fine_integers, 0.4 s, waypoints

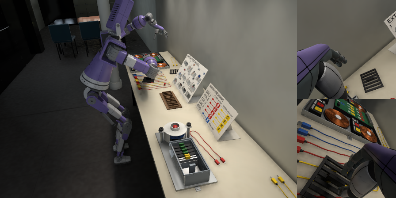R 378 173 64, 0 0 -100, 36 93 0, 25, tips 15 26 125, 23 66 126, 6 67 125, -10 40 66. L 540 317 369, 0 0 -100, -99 15 0, 96, tips 15 12 123, 24 -105 124, 6 -106 125, -10 -40 66. Base. Camera 40 -1719 883, 14 86 -49, 98 -20 -6
37759,17268,6409,5739,30879,-10,2520,1502,2649,12467,2338,6640,12574,632,6696,12538,-978,4038,6590,54046,31734,36853,20452,-23819,6,9600,1489,1246,12292,2369,-10532,12423,624,-10634,12544,-982,-4029,6569,0,0,0

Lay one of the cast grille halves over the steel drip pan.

37627,18746,3546,5730,30860,3,2500,1493,2651,12488,2337,6634,12576,635,6707,12562,-976,4038,6599,54081,31753,36849,20449,-23819,12,9600,1495,1249,12309,2328,-10534,12423,641,-10602,12529,-985,-4044,6499,-10,-11,-1
